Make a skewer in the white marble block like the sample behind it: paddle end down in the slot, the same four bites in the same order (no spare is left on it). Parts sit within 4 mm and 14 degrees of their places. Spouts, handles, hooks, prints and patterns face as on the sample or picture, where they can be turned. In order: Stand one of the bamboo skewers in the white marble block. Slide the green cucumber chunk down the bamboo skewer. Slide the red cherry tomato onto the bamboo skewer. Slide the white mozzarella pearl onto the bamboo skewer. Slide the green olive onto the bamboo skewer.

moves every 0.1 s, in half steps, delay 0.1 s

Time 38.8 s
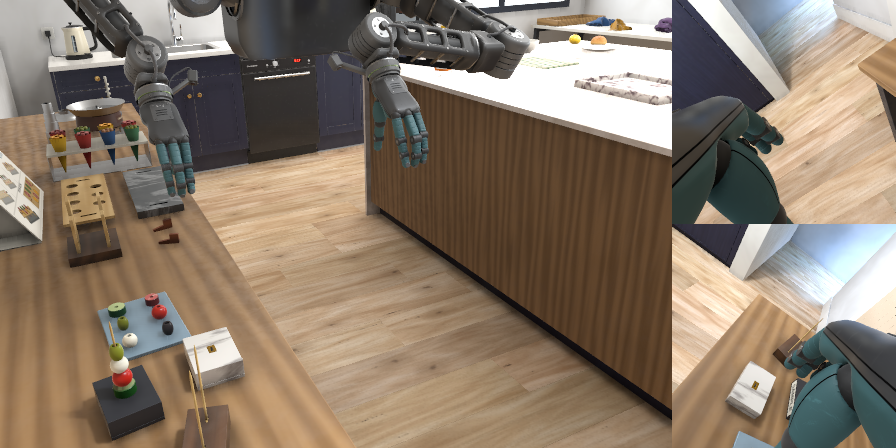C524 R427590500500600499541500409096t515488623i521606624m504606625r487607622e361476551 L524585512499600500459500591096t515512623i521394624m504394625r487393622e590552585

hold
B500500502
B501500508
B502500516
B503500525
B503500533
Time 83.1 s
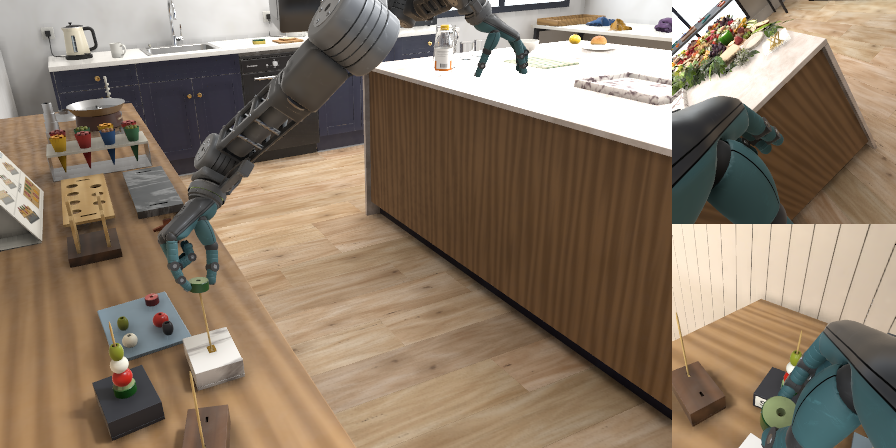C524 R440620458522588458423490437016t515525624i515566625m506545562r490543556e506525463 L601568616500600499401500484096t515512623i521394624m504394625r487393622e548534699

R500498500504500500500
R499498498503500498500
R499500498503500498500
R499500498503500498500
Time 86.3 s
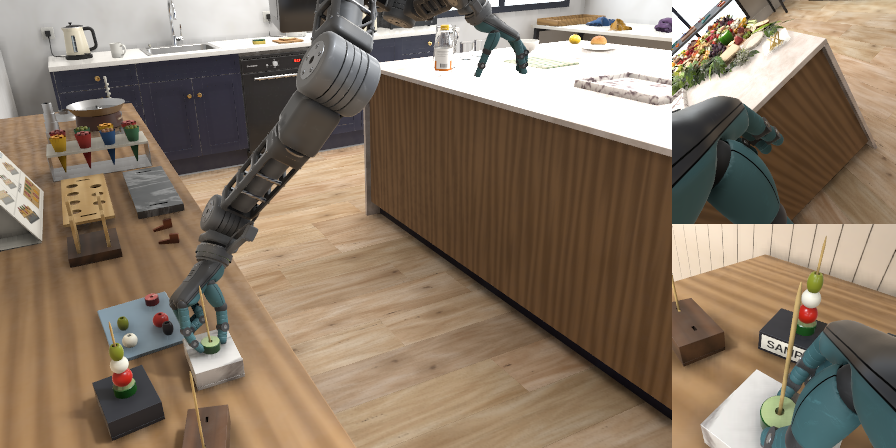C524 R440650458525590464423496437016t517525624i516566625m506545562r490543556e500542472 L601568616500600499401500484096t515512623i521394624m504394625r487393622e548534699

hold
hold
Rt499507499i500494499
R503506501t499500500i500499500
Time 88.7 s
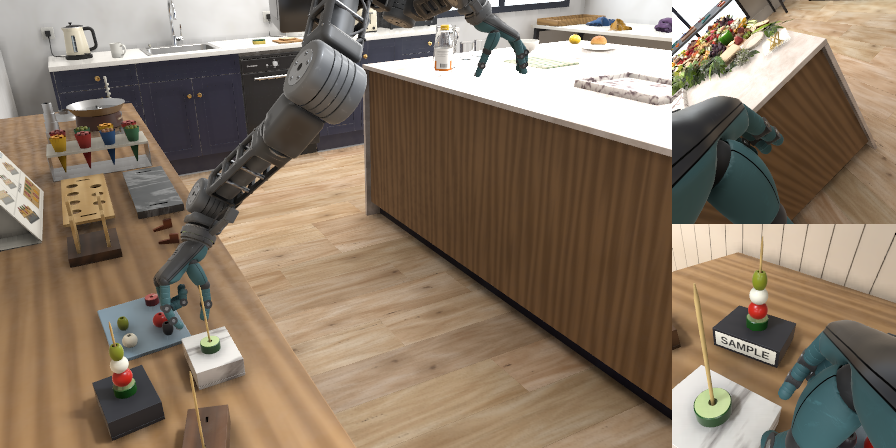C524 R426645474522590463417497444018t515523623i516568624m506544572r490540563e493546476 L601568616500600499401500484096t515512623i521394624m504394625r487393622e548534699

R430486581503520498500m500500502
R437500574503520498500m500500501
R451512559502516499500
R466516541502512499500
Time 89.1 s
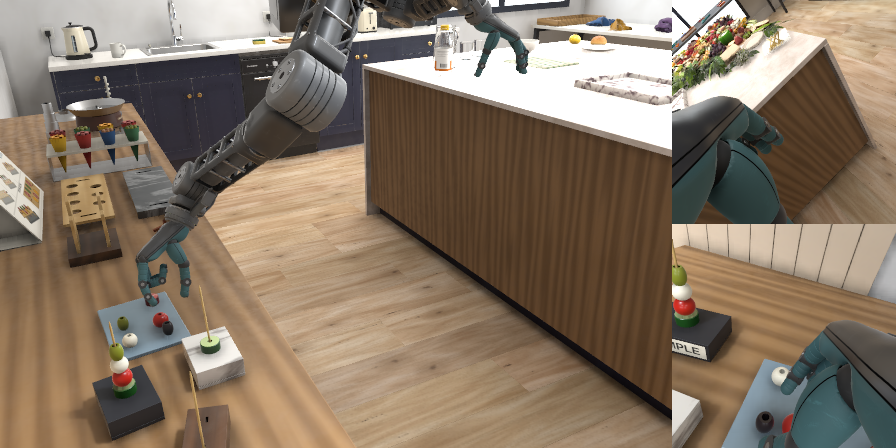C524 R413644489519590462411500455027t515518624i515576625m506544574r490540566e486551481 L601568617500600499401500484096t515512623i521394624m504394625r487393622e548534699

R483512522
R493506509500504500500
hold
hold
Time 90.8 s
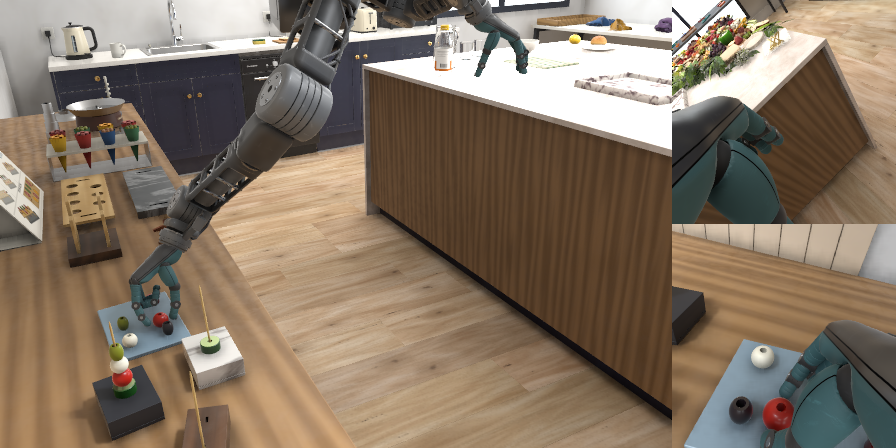C524 R409656488517590461409500459019t516523624i515570625m506544574r490540566e481556489 L601568616500600499401500484096t515512623i521394624m504394625r487393622e548534699

Rt500503500i500495500
Rt500504500i500495500
Ri500495500
Rt499502499i500497499
Rt500506499i501494498m500500498r500500498
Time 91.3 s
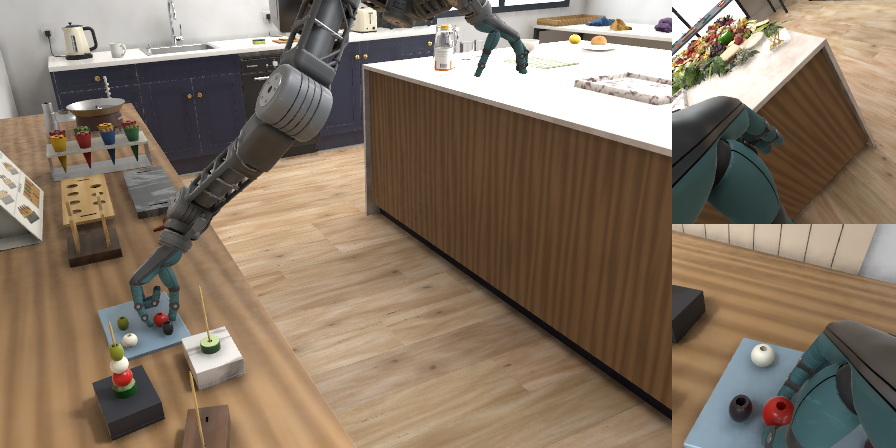C524 R409656488517591461409500459014t516526625i515566626m506544574r490540566e481556489 L601568616500600499401500484096t515512623i521394624m504394625r487393622e548534699

R500492500t500510497i501490497m500500497r500500497
R500480500t501511497
R501460497500496500500t501512497i501489497m500500497r500500497e514488480
R501440495500492500500m500500497r500500497
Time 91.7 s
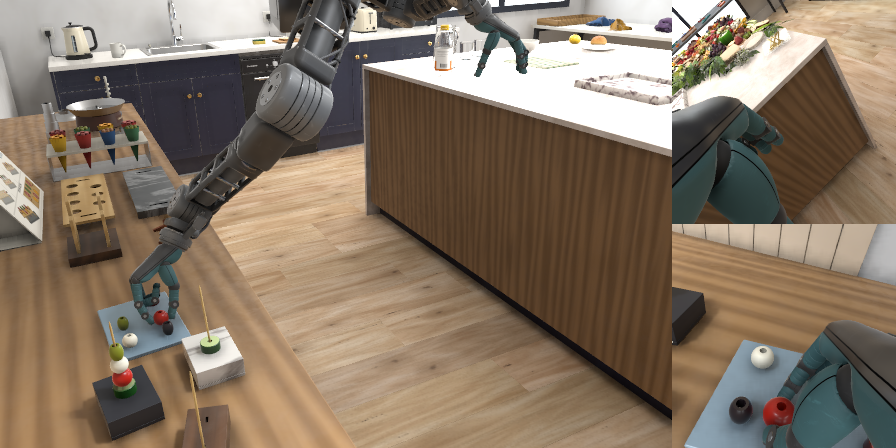C524 R409654488517590461409500459012t515528624i515565625m506544572r490540563e482554487 L601568616500600499401500484096t515512623i521394624m504394625r487393622e548534699

R508422486500484500500t501510498m500500497
R516410476500476500500m500500497r500501497
R526406466500472500500
R536408458500474500500m500500497r500501497
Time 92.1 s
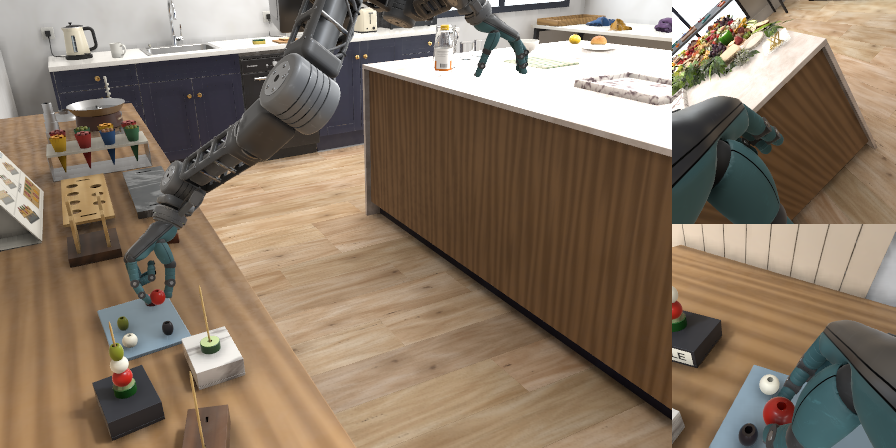C524 R412638485522591464415500447012t516528624i515564625m507544568r490541560e486548479 L601568616500600499401500484096t515512623i521394624m504394625r487393622e548534699

R540412450499476498500
R544414448499476498500m500500497r500501498
R546422445499474498500
R550436440500472500500
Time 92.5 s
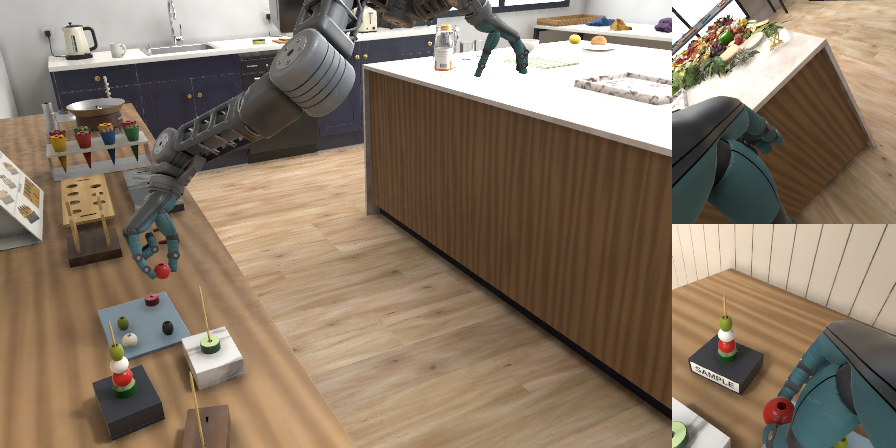C524 R420620476528591468425500434012t516528624i515564625m507544565r490542557e493537470 L601568616500600499401500484096t515512623i521394624m504394625r487393622e548534699

R556458437500472500500m500501498r500501499
R555478440499476498500
R545494450499482498500
R531502466500488500500
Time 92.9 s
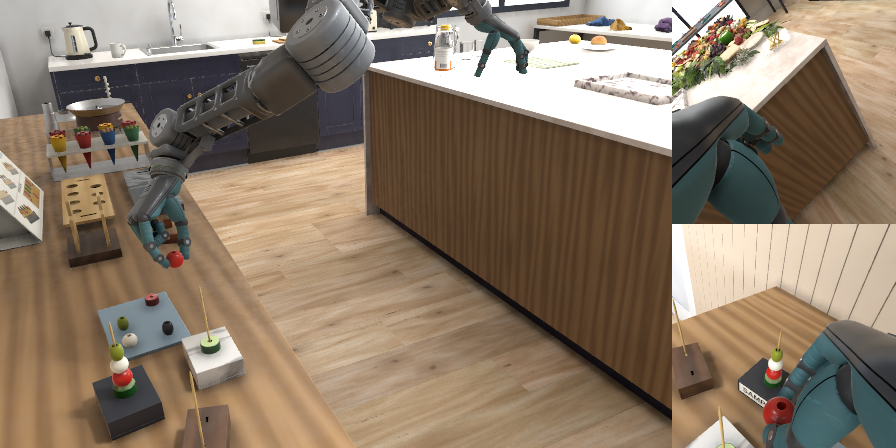C524 R431613464533591474438500421012t516528624i515564625m507545563r490543556e500529464 L601568616500600499401500484096t515512623i521394624m504394625r487393622e548534699

R517504478500492500500
hold
hold
hold
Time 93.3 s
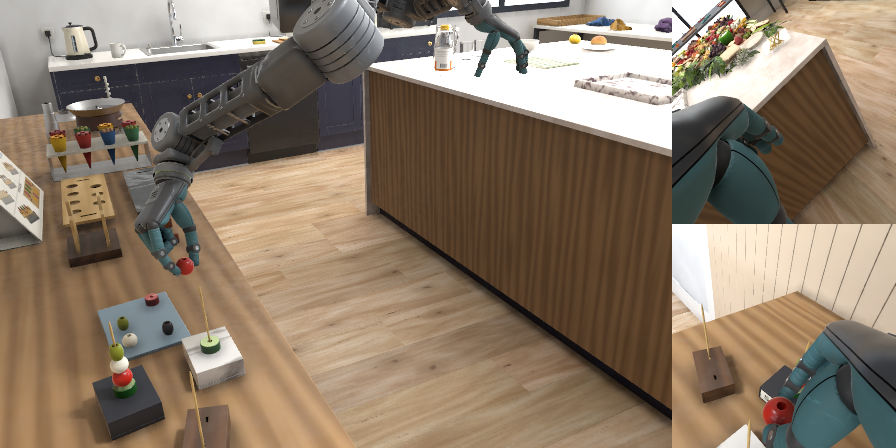C524 R434613460534591475442500418012t516528624i515564625m507545562r490543556e501528464 L601568616500600499401500484096t515512623i521394624m504394625r487393622e548534699

R510504494
R519506489
R528510484
R525510483
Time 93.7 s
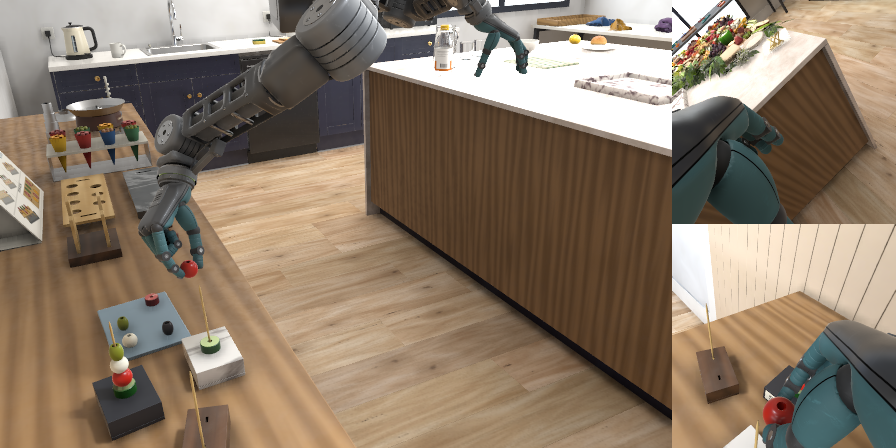C524 R437614458534591475442500418012t516528624i515564625m507545562r490543556e502526463 L601568616500600499401500484096t515512623i521394624m504394625r487393622e548534699

R518512487
R510510494
R503512501
R501514502
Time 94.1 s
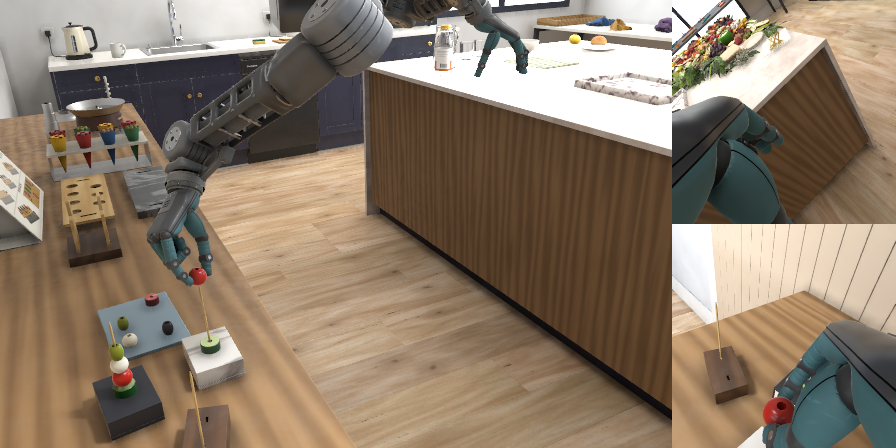C524 R440617456534591475442500418012t516528624i515564625m507545562r490543556e504525463 L601568616500600499401500484096t515512623i521394624m504394625r487393622e548534699

R500516500
R500514500
R498516501
R499516503
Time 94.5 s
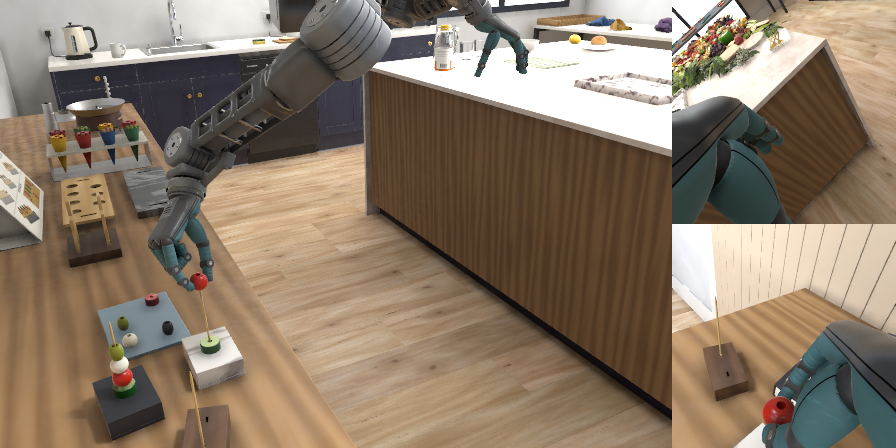C524 R440619456534591475442499419012t516528624i515564625m507545562r490543556e503527463 L601568616500600499401500484096t515512623i521394624m504394625r487393622e548534699

R501512502
hold
Rt499510497
hold
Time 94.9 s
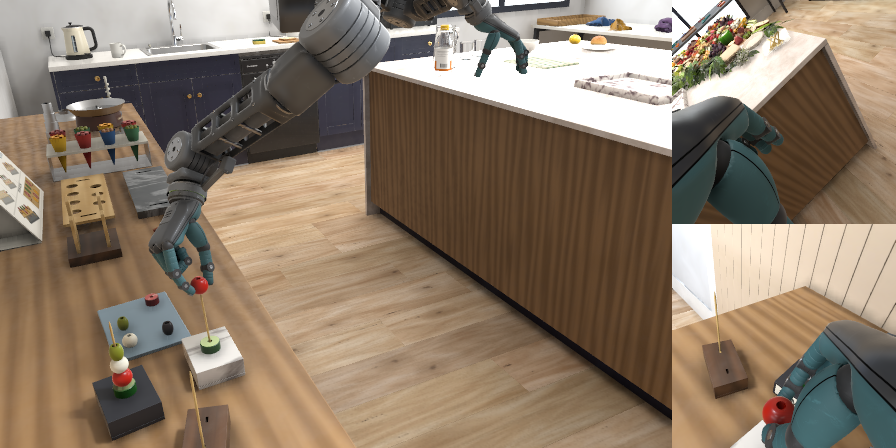C524 R440621457534591475442499419012t516528624i515564625m507545562r490543556e503528464 L601568616500600499401500484096t515512623i521394624m504394625r487393622e548534699

hold
R501510502
R501520502
R502536503
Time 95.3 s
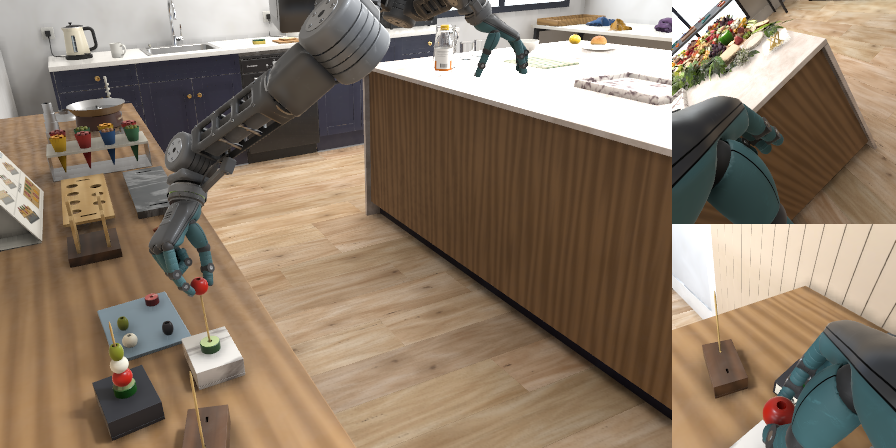C524 R440622457534591475442499419012t516528624i515564625m507545562r490543556e502529464 L601568616500600499401500484096t515512623i521394624m504394625r487393622e548534699

R501550506
R501560506502500499500
R502564508
R504564507
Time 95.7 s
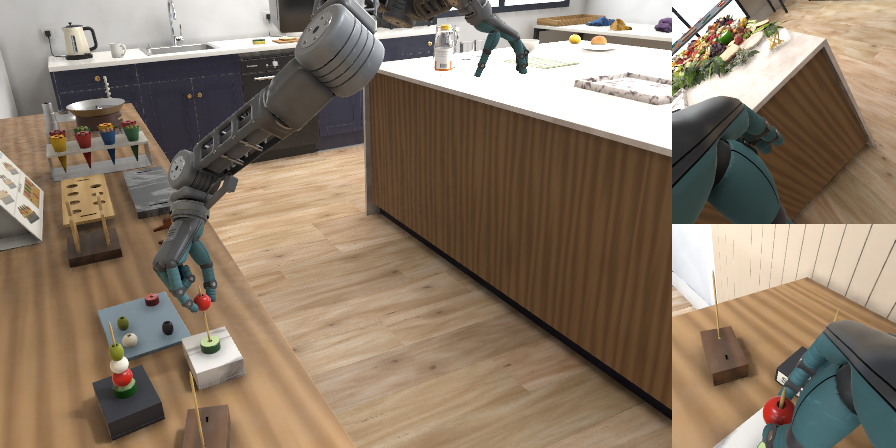C524 R440632457535591475442500418012t516528624i515564625m507545562r490543556e500535467 L601568616500600499401500484096t515512623i521394624m504394625r487393622e548534699

R504564507
R504560507
R502554508
R501540506
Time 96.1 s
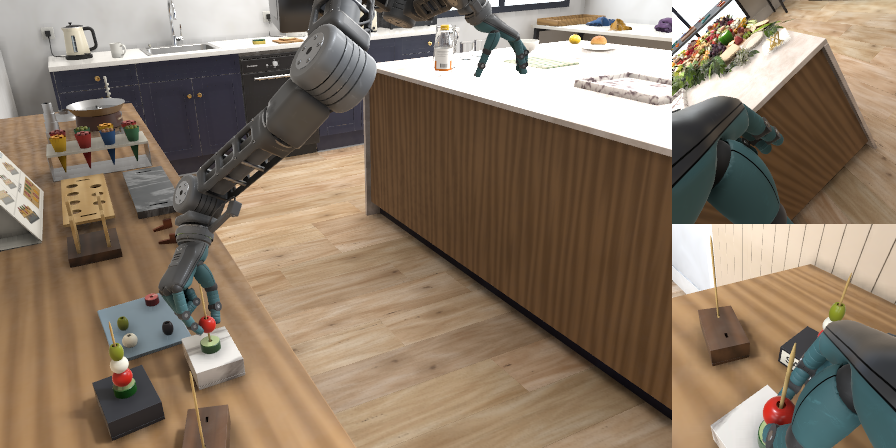C524 R440643458535591475442500419012t516528624i515564625m507545562r490543556e498541471 L601568616500600499401500484096t515512623i521394624m504394625r487393622e548534699

R502528503
R503516501
hold
hold
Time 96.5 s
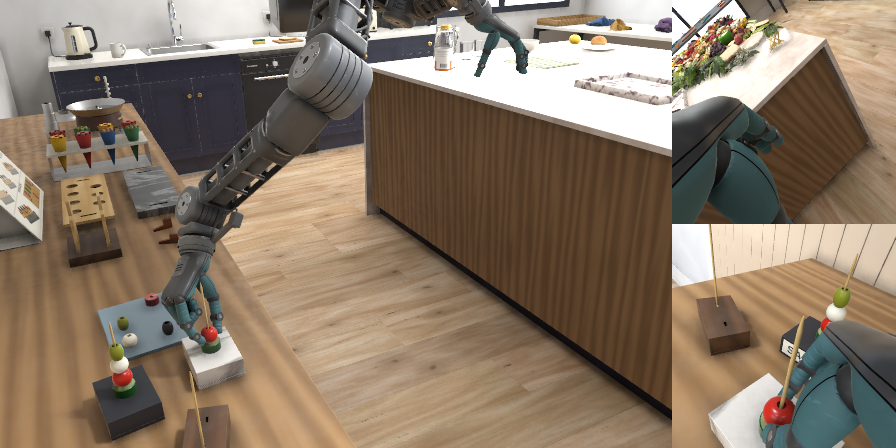C524 R440646458534591475442500419012t516528624i515564625m507545562r490543556e497543473 L601568616500600499401500484096t515512623i521394624m504394625r487393622e548534699

Rt499508498i501493498
Rt500503500i501497500
Rt500499500i500501500
R501504502t500497500i500503500
Rt500495500i500505500
Rt500489500i500512500m500499505r500498504
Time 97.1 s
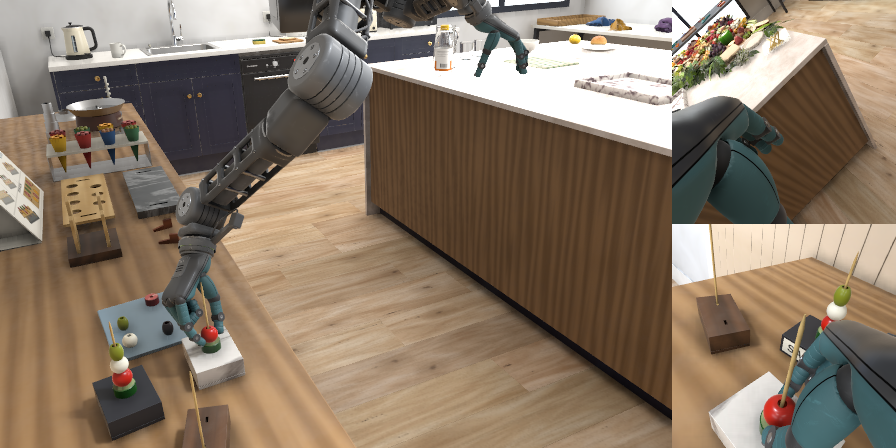C524 R440647459534591475442500419017t516525624i515567625m507545562r490543556e497543473 L601568616500600499401500484096t515512623i521394624m504394625r487393622e548534699

Rt500492500m500498507r500497506
Ri500507500m500499508r500498508
Rm500500506
Rm499500505r500500504
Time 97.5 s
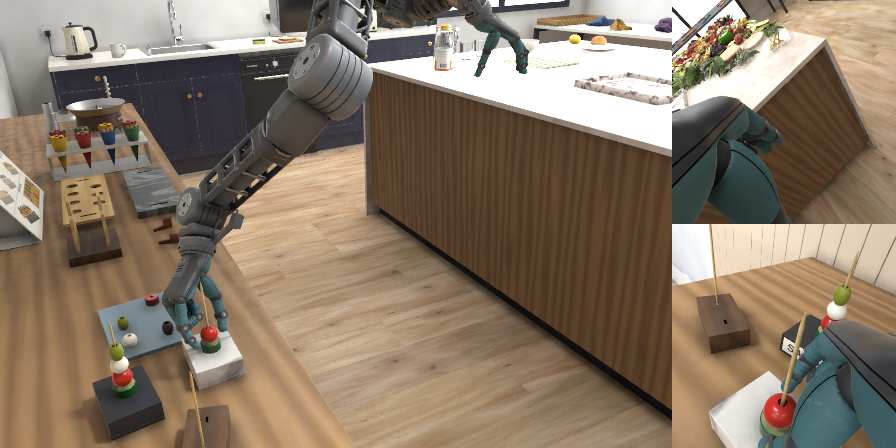C524 R440647459534591475442500419029t516517624i515577625m507544571r490540564e497543473 L601568616500600499401500484096t515512623i521394624m504394625r487393622e548534699

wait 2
Rm500500501
hold
R498498501
R491494508
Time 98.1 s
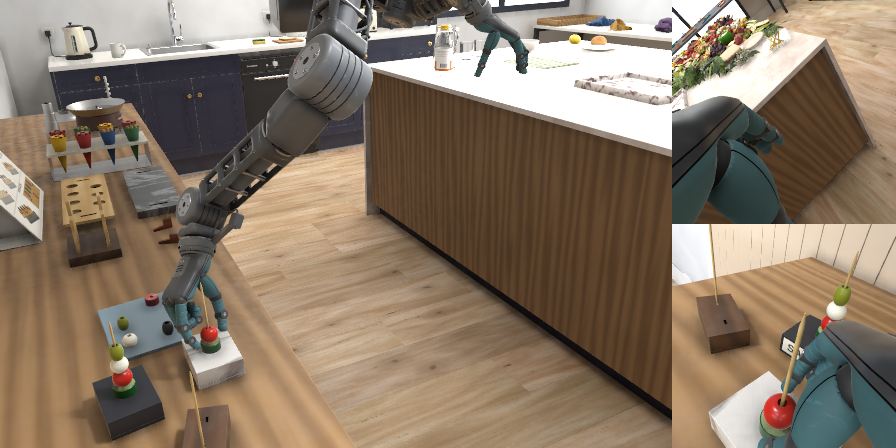C524 R440646459534591475442500419029t516517624i515577625m506543574r490540566e497543473 L601568616500600499401500484096t515512623i521394624m504394625r487393622e548534699

R477492516
R456488528t500504500i500496500m500500499
R440486536500504500500t500502501i500497500m500501500
R420486541500512500500t500504500i500496500m500500499
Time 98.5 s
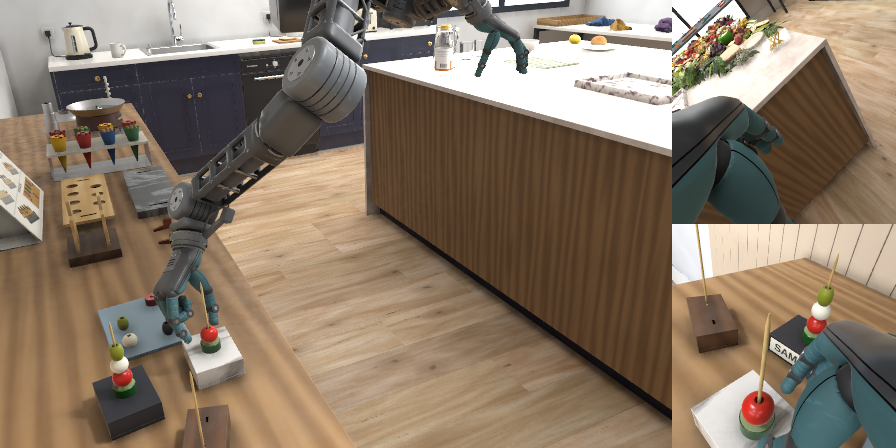C524 R432644463534591475441500419025t516519624i515575625m506543574r490540566e493545475 L601568616500600499401500484096t515512623i521394624m504394625r487393622e548534699

R406490542500518500500t499499500i499500500m500500501e455526534
R398494544500522500500t499500500
R400498543500522500500i500501500
R407506539500520500500
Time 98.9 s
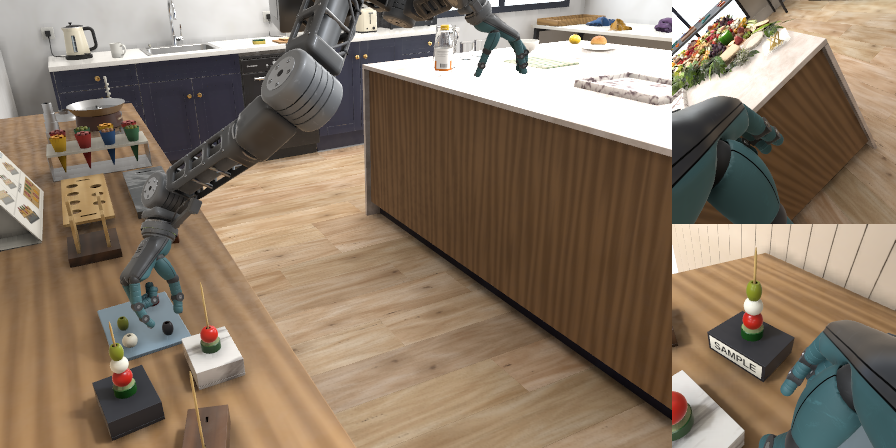C524 R413643472531591471431500428025t515519624i515575625m506543574r490540566e483550482 L601568616500600499401500484096t515512623i521394624m504394625r487393622e548534699

R420514534501518502500
R444520524501516502500
R467516515500510500500
R484510505500506500500
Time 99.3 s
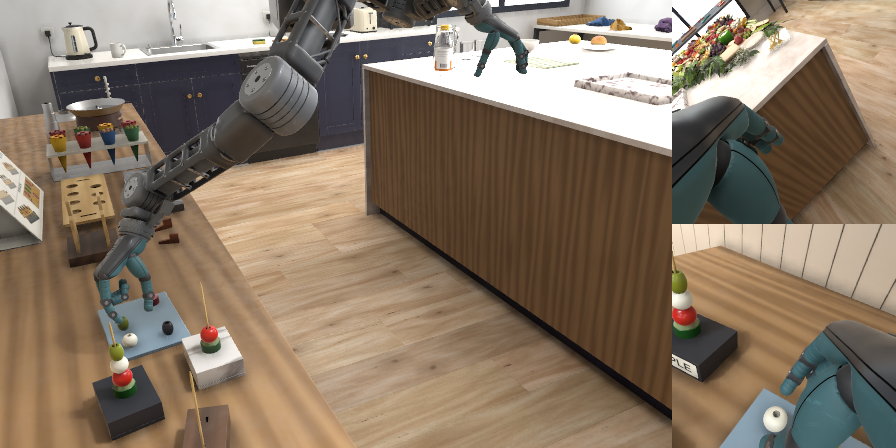C524 R400645477528591468424500435025t515519624i515575625m506543575r490540566e475553489 L601568616500600499401500484096t515512623i521394624m504394625r487393622e548534699

hold
hold
R502500499
hold
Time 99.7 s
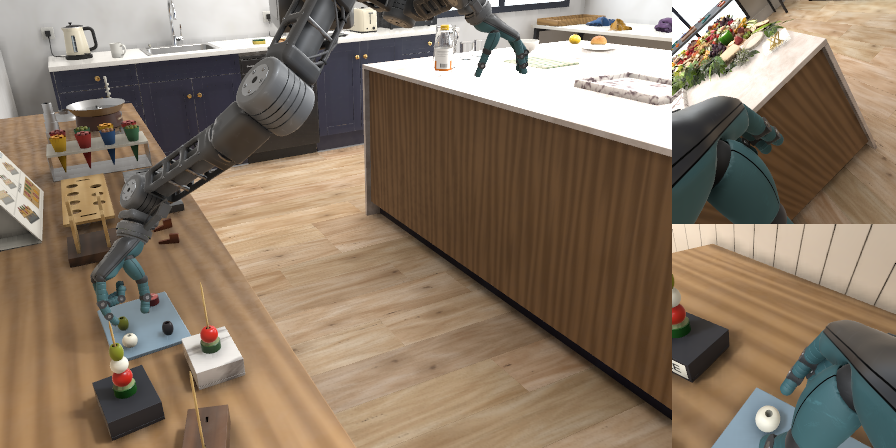C524 R399646477527591468423500436025t515519624i515575625m506543575r490540566e474553490 L601568616500600499401500484096t515512623i521394624m504394625r487393622e548534699

R501504497
R499510491
R497518483
R497528479
R496536481t500505500i500496500
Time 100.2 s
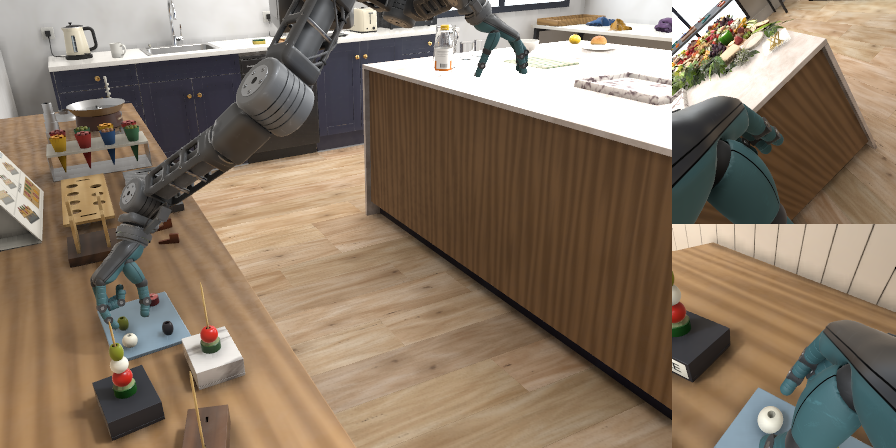C524 R399648475527591468423500436025t515519624i515575625m506543575r490540566e473554491 L601568616500600499401500484096t515512623i521394624m504394625r487393622e548534699

R498538489
R500532496i500496500
R500524500t500504500i500496500
R500514500t500504500i500496500
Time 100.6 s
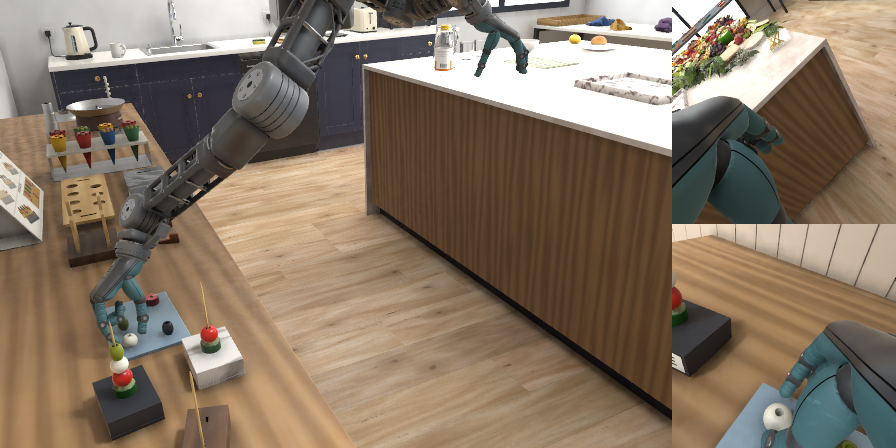C524 R399655473527591468423500436019t515524624i515571625m506543575r490540566e471556496 L601568616500600499401500484096t515512623i521394624m504394625r487393622e548534699

Ri500496500
Rt500504500i500495500
R500500500t500504500
Rt500504500i500495500
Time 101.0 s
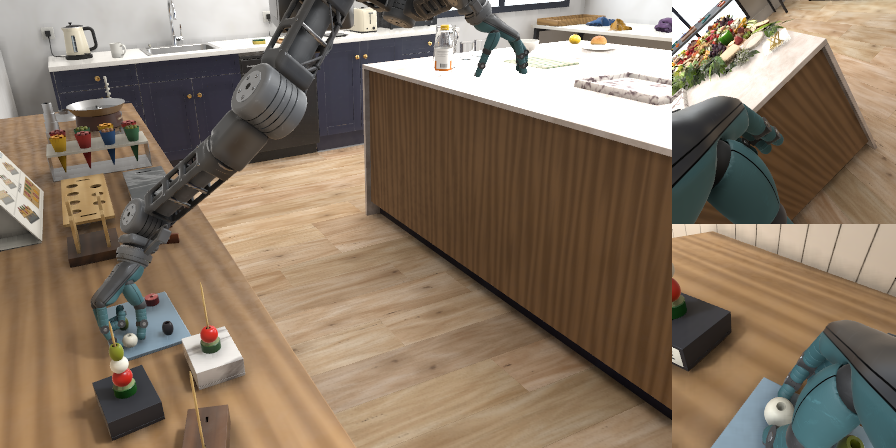C524 R399656473527591468423500437013t515528624i516567626m506543575r490540566e470556497 L601568616500600499401500484096t515512623i521394624m504394625r487393622e548534699

Rt500502499i500497499m500500499
Rt500506498i500493498m500500497r500500498
R500498500t501509497i501490497r500500497
R500488500i501491498m500500497
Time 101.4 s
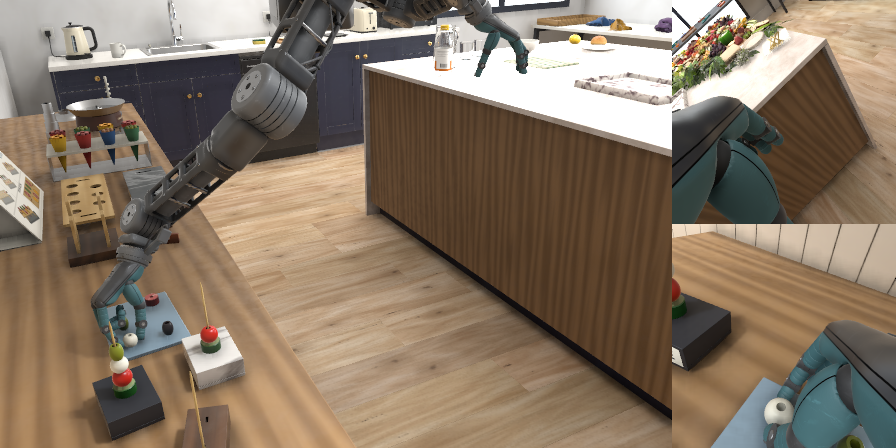C524 R399656473527591468423500437010t515529624i515565625m506544572r490540564e470556497 L601568616500600499401500484096t515512623i521394624m504394625r487393622e548534699

R499472498t501509498m500500497r500500497
R502448496500496500500t501509498m500500497r500500497
R509428495500494500500m500500497
R520412490500490500500m500500497r500501497
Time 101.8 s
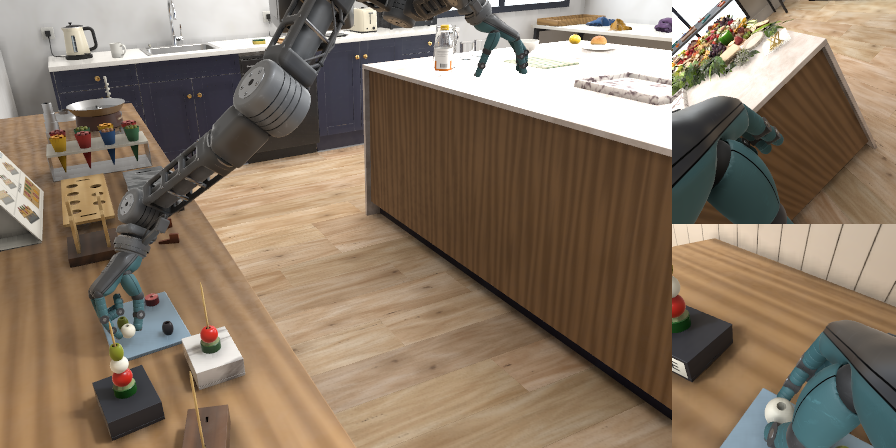C524 R399647473527591468424500435009t515530624i515565625m506544569r490540561e474553490 L601568616500600499401500484096t515512623i521394624m504394625r487393622e548534699

R533406485500486500500
R546406480499486498500i501491497m500500497r500501497
R556408476499488498500
R564414474499488498500m500500497r500501498
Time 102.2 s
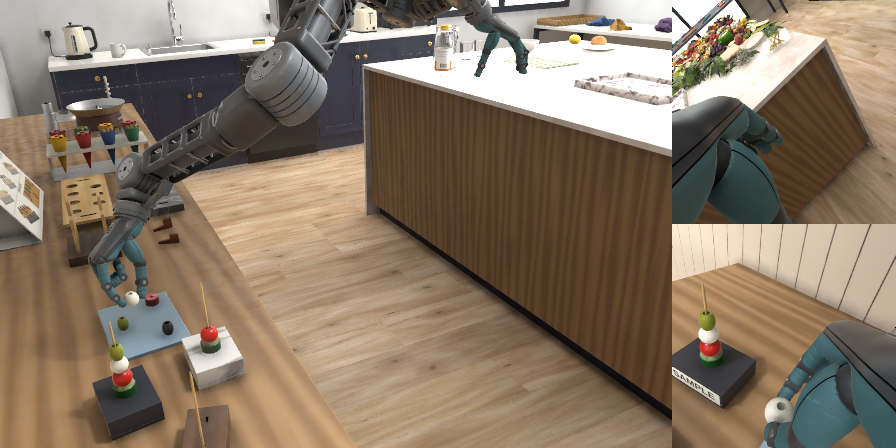C524 R408629469530591471430500429009t515530624i515564625m506544566r490541557e482544477 L601568616500600499401500484096t515512623i521394624m504394625r487393622e548534699

R565418473500486500500
R571432472500486500500
R576444471499486498500m500501499r500501499
R578468470499488498500
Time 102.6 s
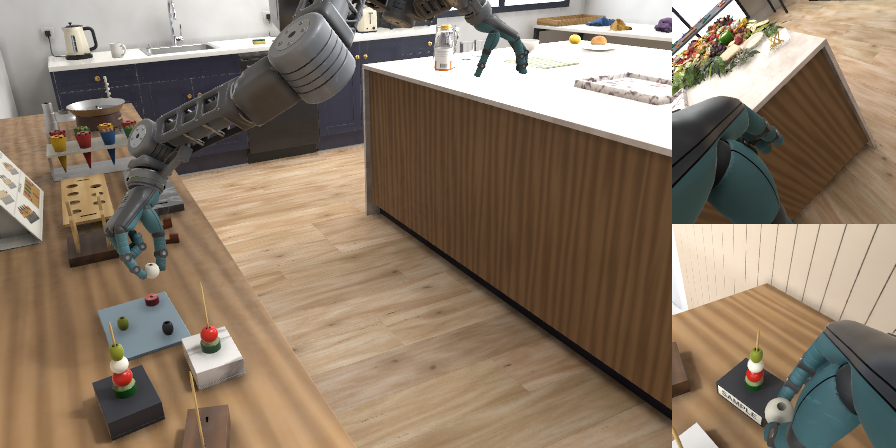C524 R423615464532591473437499422010t515530624i515564625m506544564r490542556e494533467 L601568616500600499401500484096t515512623i521394624m504394625r487393622e548534699

R571486474499488498500
R555500479
R536504486502494499500
R517504493
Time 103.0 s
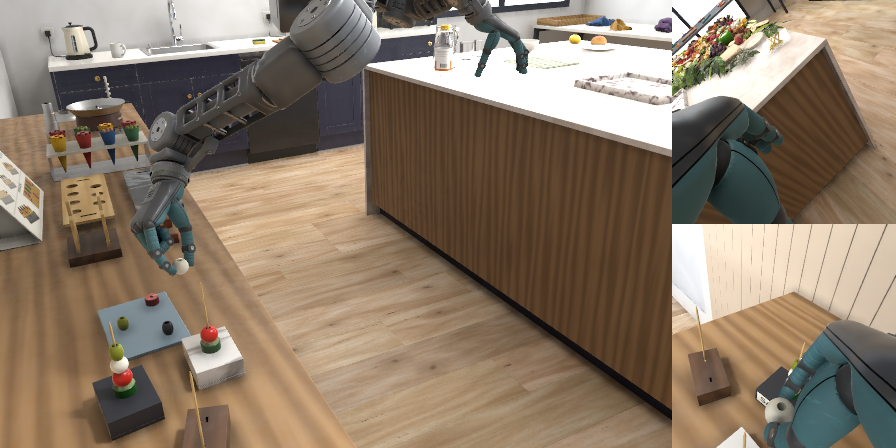C524 R434613459534591475441500419010t515530624i515564625m506545563r490543556e500527463 L601568616500600499401500484096t515512623i521394624m504394625r487393622e548534699

hold
hold
R509504499
R519508500
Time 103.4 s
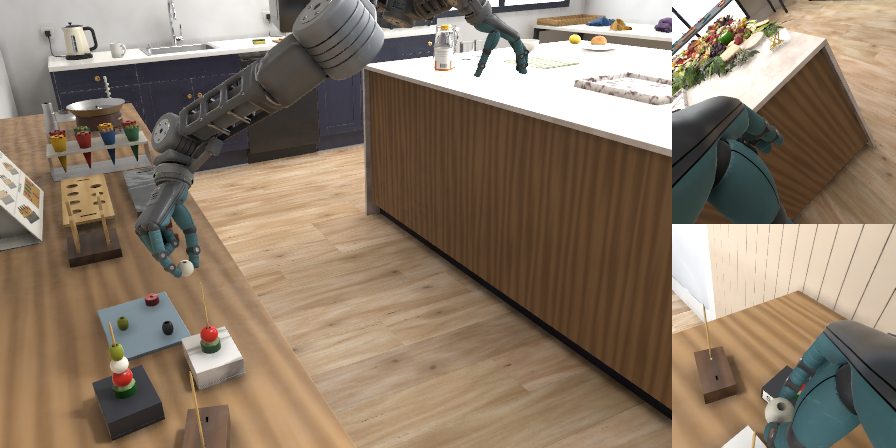C524 R435614459534591476442500418010t515530624i515564625m506545563r490543556e501526463 L601568616500600499401500484096t515512623i521394624m504394625r487393622e548534699

R525512499
R523512500
R516512500
R509512499
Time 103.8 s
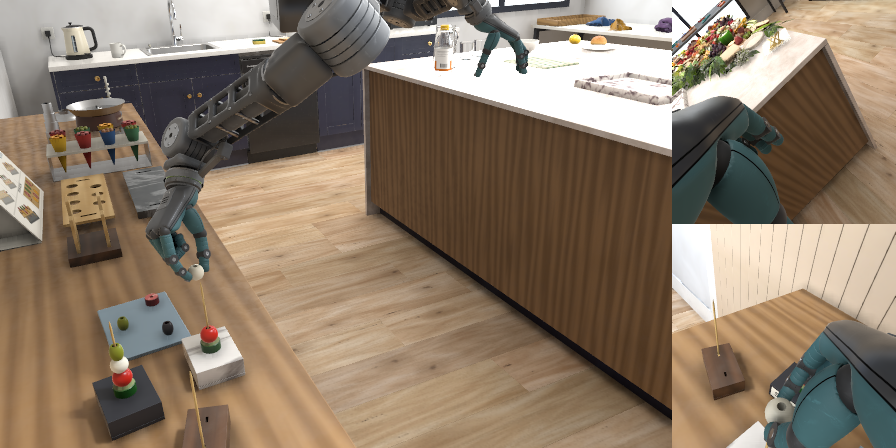C524 R440616459534591476442500419010t515530624i515564625m506545563r490543556e503525463 L601568616500600499401500484096t515512623i521394624m504394625r487393622e548534699

R502512499
R500514500
R500514500
R500516500
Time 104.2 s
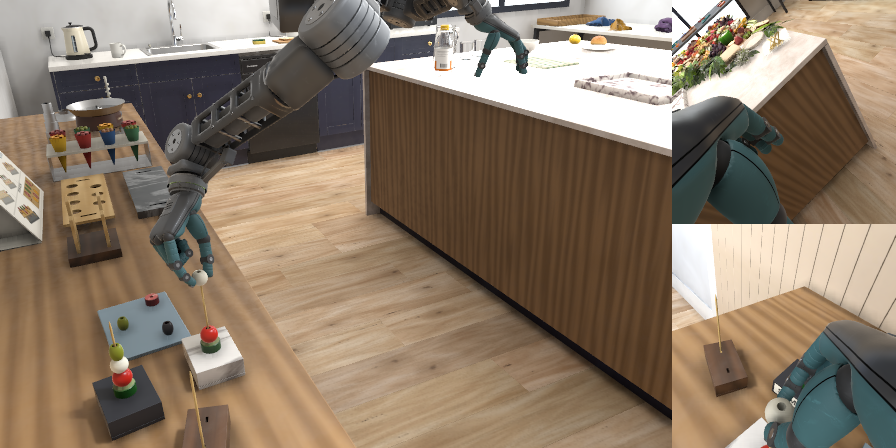C524 R440619459534591476442500418010t515530624i515564625m506545563r490543556e503526463 L601568616500600499401500484096t515512623i521394624m504394625r487393622e548534699

R500516500
R498514501
R500510500
hold
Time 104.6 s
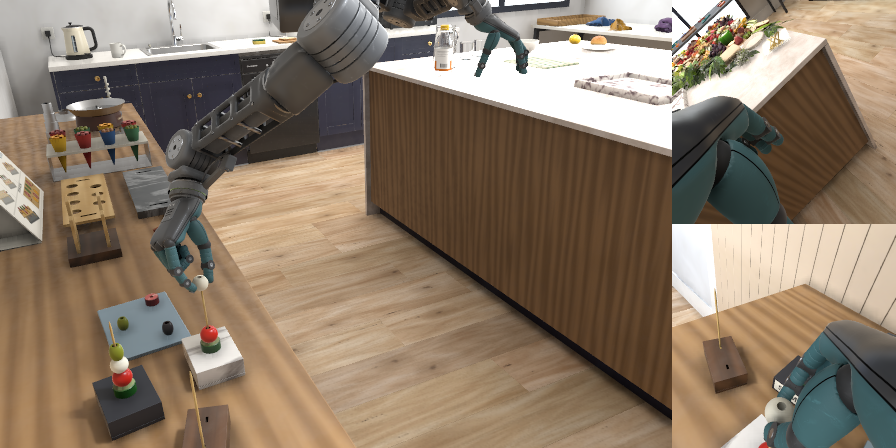C524 R440621459534591476442500418010t515530624i515564625m506545563r490543556e502528464 L601568616500600499401500484096t515512623i521394624m504394625r487393622e548534699

hold
hold
R500508500
R500518500t499509498
R501534502e498528513
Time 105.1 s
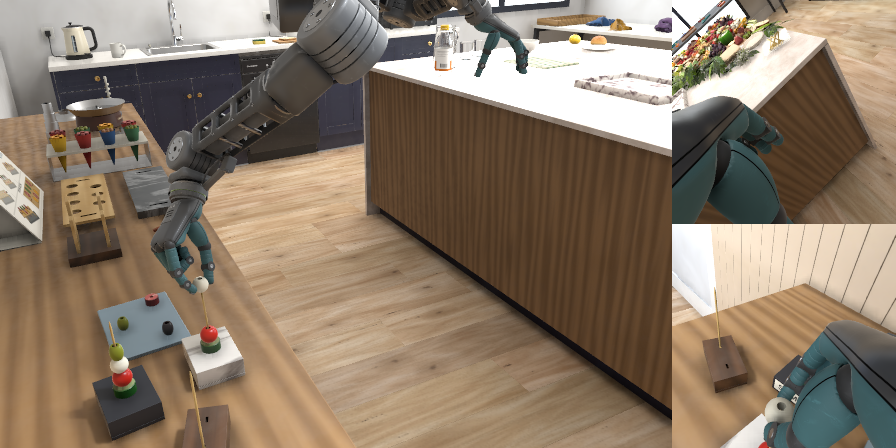C524 R440622458534591476442500418010t515530624i515564625m506545563r490543556e502529464 L601568616500600499401500484096t515512623i521394624m504394625r487393622e548534699

R503548501e496534516
R503558501
R502560499
R502556499
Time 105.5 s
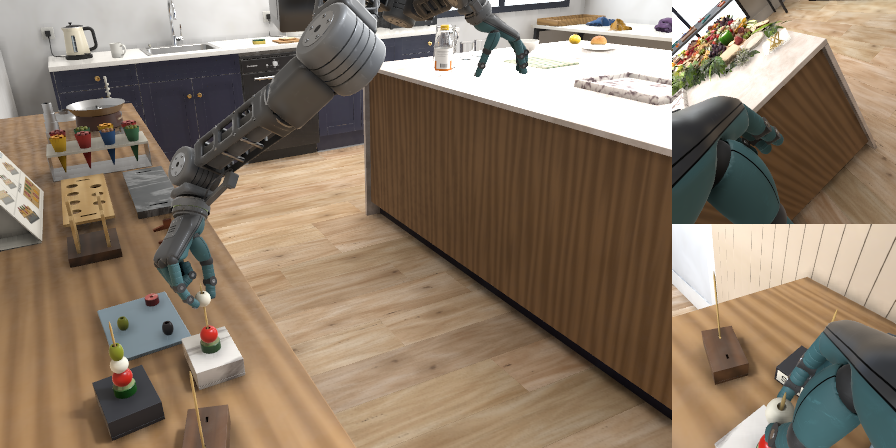C524 R440631458535591476442500418010t514529624i515564625m506545563r490543556e501535467 L601568616500600499401500484096t515512623i521394624m504394625r487393622e548534699

R503550501
R501538502
R501526502
R500514500
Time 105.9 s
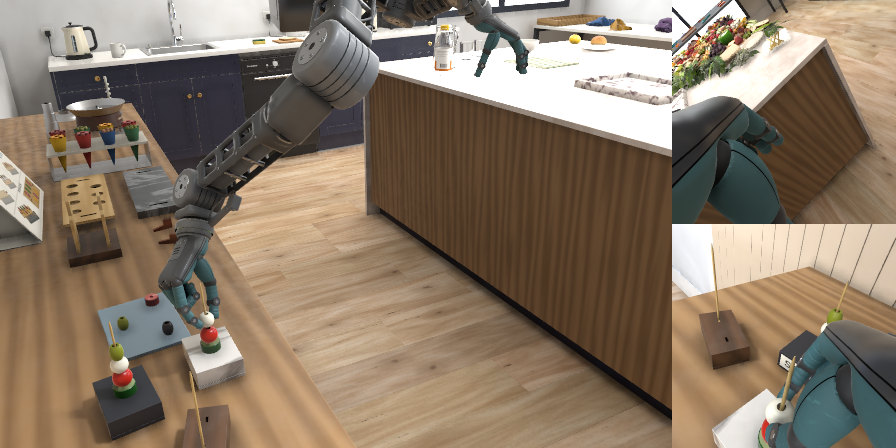C524 R440639458534591476442500419010t514529624i515564625m506545563r490543556e499539470 L601568616500600499401500484096t515512623i521394624m504394625r487393622e548534699

hold
Rt501509498
hold
hold
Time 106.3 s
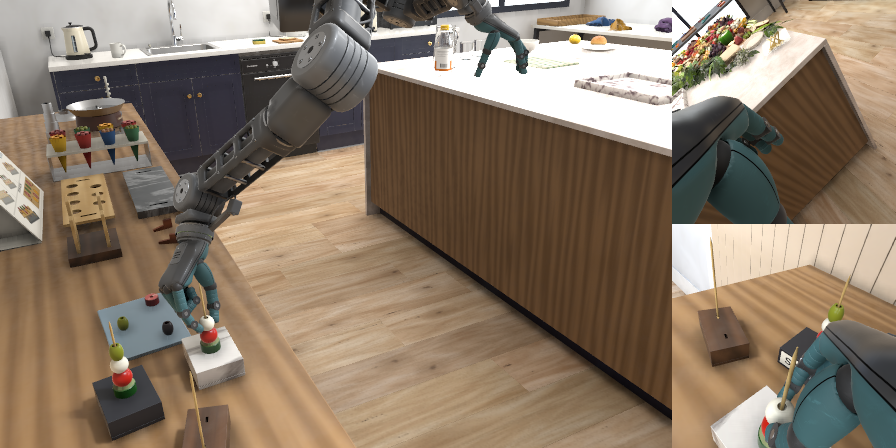C524 R440640458534591475442500419010t514529624i515564625m506545563r490543556e499540470 L601568616500600499401500484096t515512623i521394624m504394625r487393622e548534699

Rt501505499i501496499
Rt499500500i500499500
Rt500498500i500502500
Rt500496500i500504500
Rt500490500i500510500m500500502r500499502
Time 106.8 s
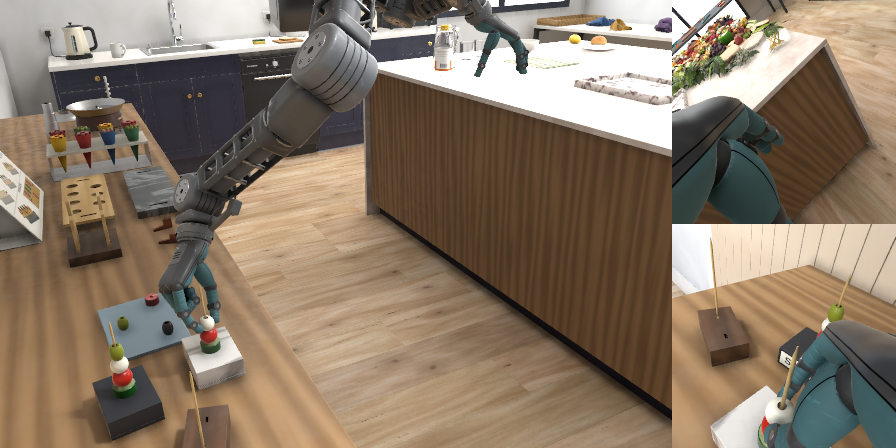C524 R440640458534591476442500419013t514528624i515566625m506545563r490543556e499540470 L601568616500600499401500484096t515512623i521394624m504394625r487393622e548534699

Rt500490500i500511500m500500506r500498506
Ri500507500r500498508
Rt501497500m500500506r500498506
Rm500499505r500499505
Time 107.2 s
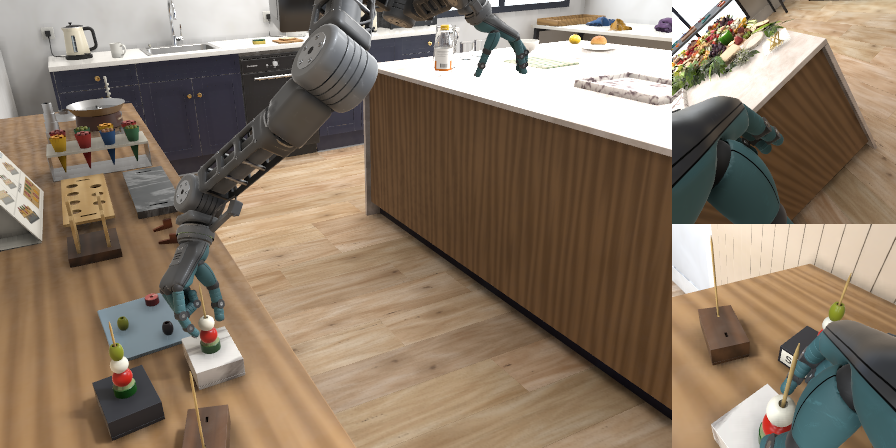C524 R440640458534591476442500419027t514518624i515576625m506545568r490541562e499540470 L601568616500600499401500484096t515512623i521394624m504394625r487393622e548534699

Rm500499505
hold
hold
R500498500
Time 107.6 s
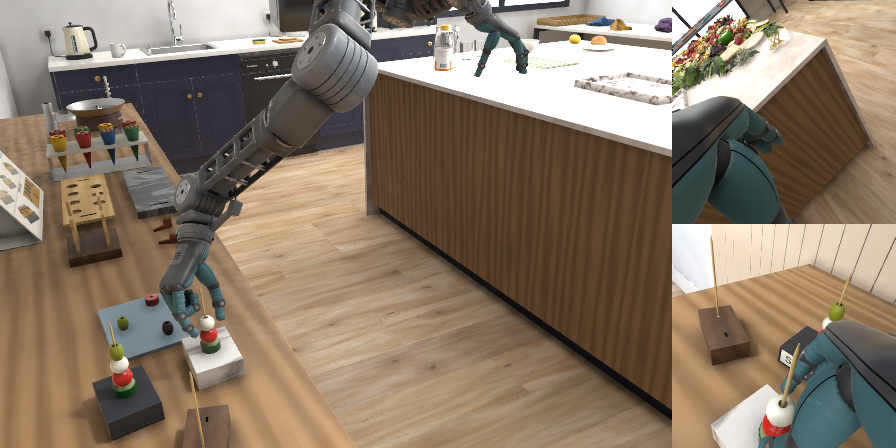C524 R440640458534591476442500419027t515518624i515576625m506543574r490540566e499540470 L601568616500600499401500484096t515512623i521394624m504394625r487393622e548534699

hold
R495496503
R486494511
R468490524t500505500i500496500
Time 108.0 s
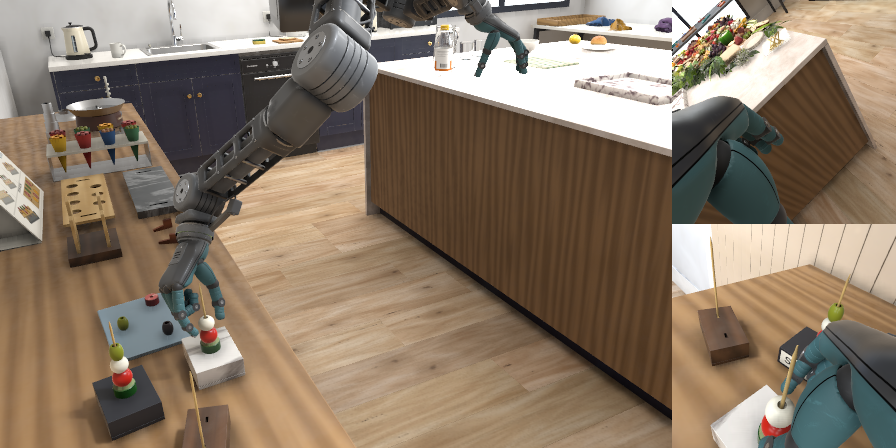C524 R439640459534591476442500419027t515518624i515576625m506543574r490540566e498540470 L601568616500600499401500484096t515512623i521394624m504394625r487393622e548534699

R448490538500504500500
R431492548500512500500t500504500
R418500558500524500500t500502500i500498500
R412506564500532500500t500506499i500494499m500500498r500501498
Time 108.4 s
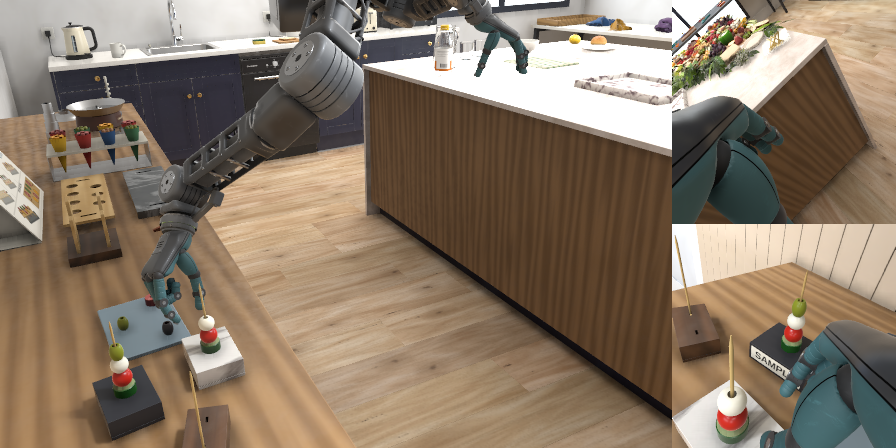C524 R427638468532591473436500424021t515522624i515572625m506543574r490540566e491544475 L601568616500600499401500484096t515512623i521394624m504394625r487393622e548534699

R407510567500534500500t500501500i500499500m499500500r501500500
R407512567500534500500t500505499i500496500m500500499r500500499
R406514565501534502500t500497501i500502501m500500501r500500501
R413518561501534502500r500500501
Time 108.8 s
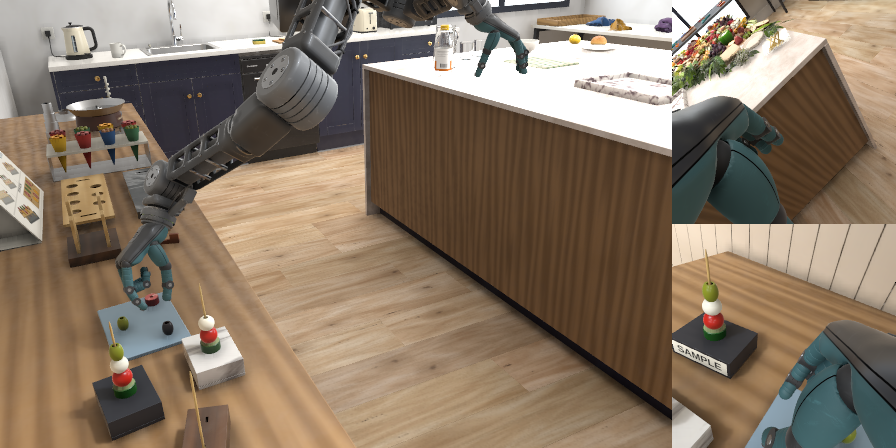C524 R407640481525591466419500441016t515526624i516569625m506543573r490540565e481550483 L601568616500600499401500484096t515512623i521394624m504394625r487393622e548534699

R423524555500532500500m500500501
R441524542498526501500
R461522528501518502500
R479514515501510502500
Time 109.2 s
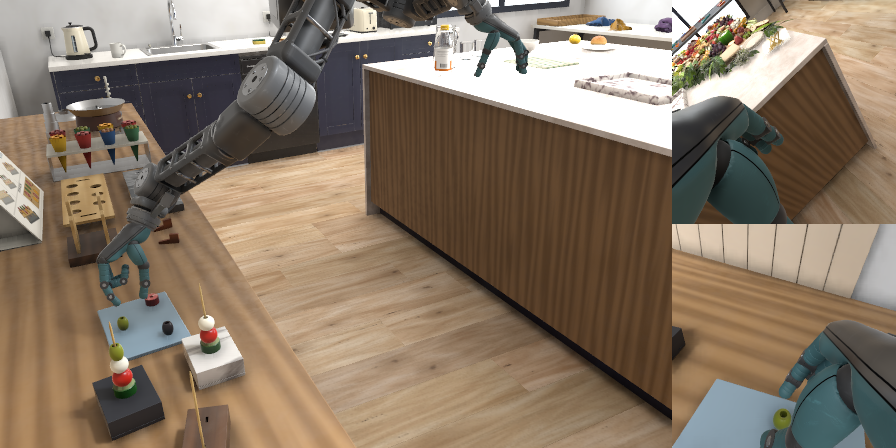C524 R394645490519591462410500456020t515523625i516571625m506543574r490540566e474553490 L601568617500600499401500484096t515512623i521394624m504394625r487393622e548534699

hold
hold
hold
hold
